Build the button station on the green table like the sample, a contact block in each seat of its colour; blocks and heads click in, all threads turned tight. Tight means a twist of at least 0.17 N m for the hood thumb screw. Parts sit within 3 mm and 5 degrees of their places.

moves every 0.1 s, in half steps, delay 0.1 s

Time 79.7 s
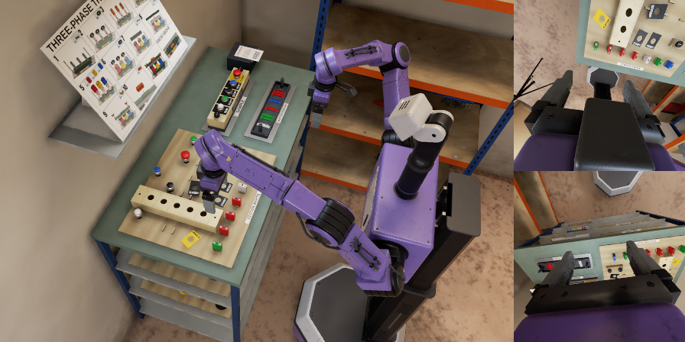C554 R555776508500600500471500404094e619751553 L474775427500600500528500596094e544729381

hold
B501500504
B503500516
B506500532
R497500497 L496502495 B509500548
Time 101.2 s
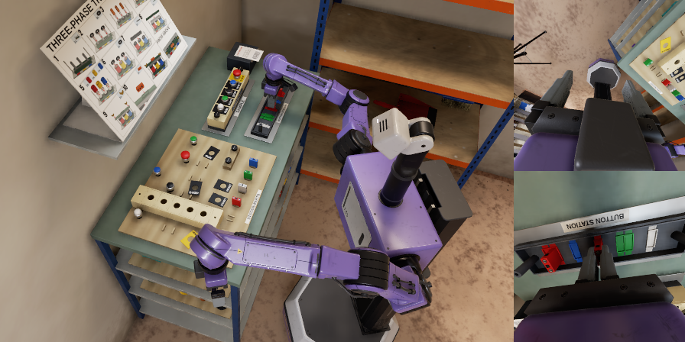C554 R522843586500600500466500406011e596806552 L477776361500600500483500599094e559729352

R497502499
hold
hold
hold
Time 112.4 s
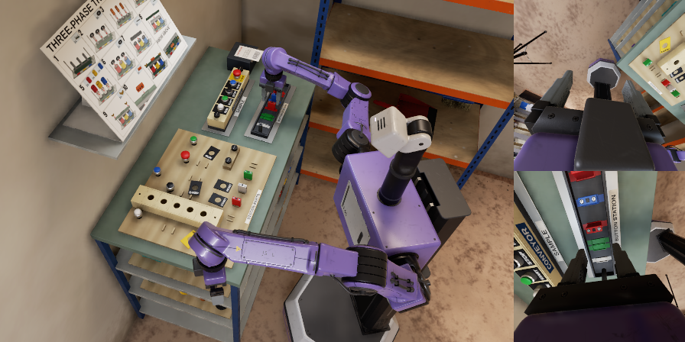C554 R519829575500600501594501466048e597799554 L476775362500600500483500599094e559729352

R459510345
R459510345
R459512345497498499500
R459512345
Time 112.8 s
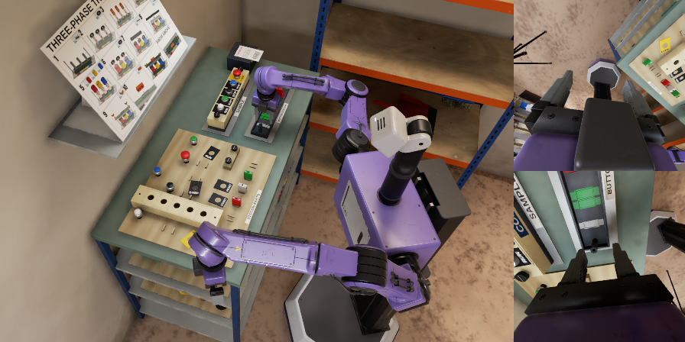C554 R512830550500600501594501466048e593797555 L476775363500600500483500599094e559729352

R459512345
R461512344
R461512346
R463514356
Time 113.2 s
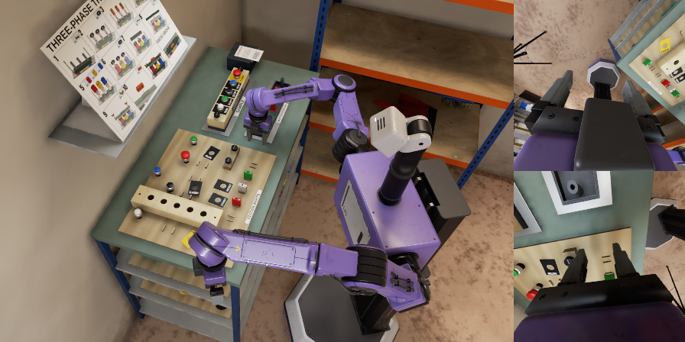C554 R505832524500600500594500467048e580792556 L476775363500600500483500599094e559729352

R466518370
R472522395499498503500
R481526422
R489520455
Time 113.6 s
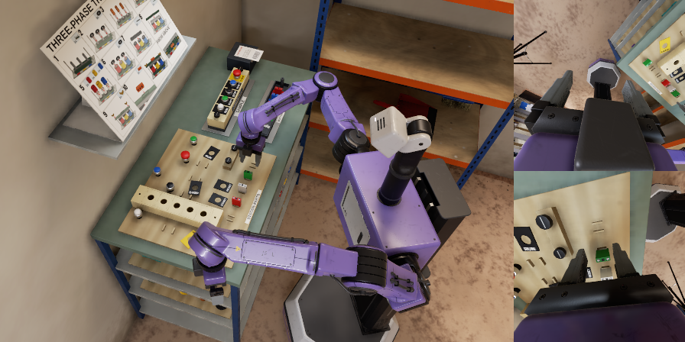C554 R499835502500600501595500467048e563787555 L476776363500600500483500599094e559729352

hold
hold
R499500498500500500500
hold
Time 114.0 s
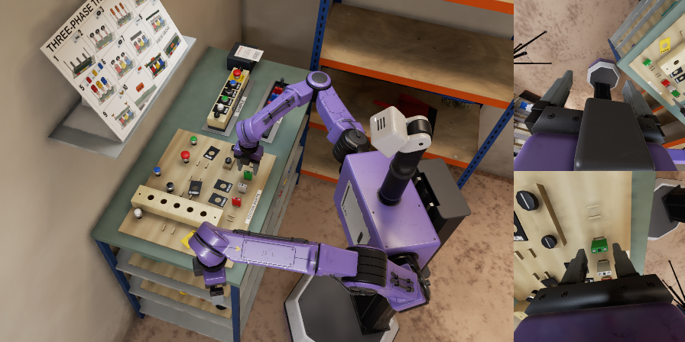C554 R497838496500600500595500468048e559786553 L476775363500600500483500599094e559729352

hold
hold
hold
R500516500
R500532500500502500500
